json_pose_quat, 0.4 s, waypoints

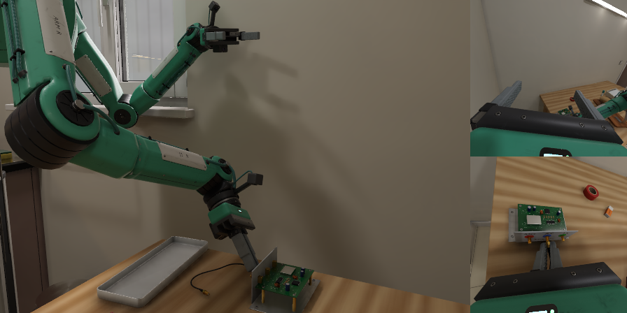R 440 -463 864, 17 -67 -72, -68 -61 41, 7. L 568 -76 1348, 27 -96 -7, -96 -27 -8, 110. Camera 153 -1108 1205, 36 92 -18, 93 -36 0
{"right": {"position": [0.440, -0.463, 0.864], "rotation": [0.312, 0.873, -0.312, 0.209], "gripper": 0.007}, "left": {"position": [0.568, -0.076, 1.348], "rotation": [0.388, 0.566, -0.465, 0.560], "gripper": 0.110}}

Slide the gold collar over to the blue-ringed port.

{"right": {"position": [0.439, -0.466, 0.864], "rotation": [0.152, 0.865, -0.380, 0.290], "gripper": 0.000}, "left": {"position": [0.567, -0.077, 1.348], "rotation": [0.388, 0.565, -0.465, 0.560]}}
